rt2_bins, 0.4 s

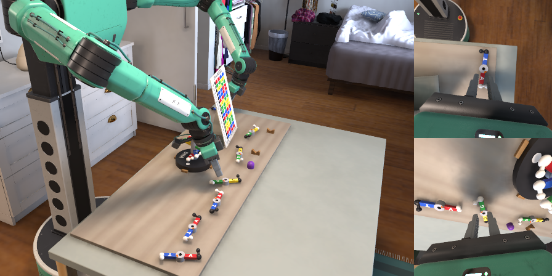R 646 -93 69, 31 21 -93, -54 84 1, 21. L 465 446 64, -37 4 -93, 11 99 0, 21. Base. Camera 1040 -1094 770, -35 81 -48, 91 41 3

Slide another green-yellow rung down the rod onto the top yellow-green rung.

0 128 128 125 126 128 128 206 128 128 128 128 128 128 206 128 128 128
